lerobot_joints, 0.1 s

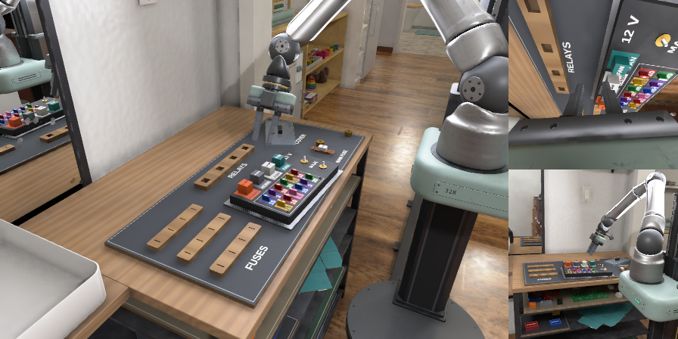R joints 129 43 51 115 -12 31 -86, 150 -467 108, 44 -4 -90, -12 99 -10, 28. Torso joints 481. Base. Camera 948 -71 521, -77 -41 -49, -47 88 0
{"j1.pos": 128.6, "j2.pos": 43.0, "j3.pos": 51.1, "j4.pos": 115.3, "j5.pos": -11.8, "j6.pos": 31.2, "j7.pos": -86.0, "grip.pos": 25, "t1.pos": 481.0, "forward.pos": 0.0, "left.pos": 0.0, "turn_left.pos": 0.0}

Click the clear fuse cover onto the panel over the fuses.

{"j1.pos": 130.6, "j2.pos": 42.0, "j3.pos": 48.9, "j4.pos": 112.8, "j5.pos": -15.3, "j6.pos": 35.7, "j7.pos": -90.1, "grip.pos": 25, "t1.pos": 481.0, "forward.pos": -0.1, "left.pos": 0.0, "turn_left.pos": 0.0}
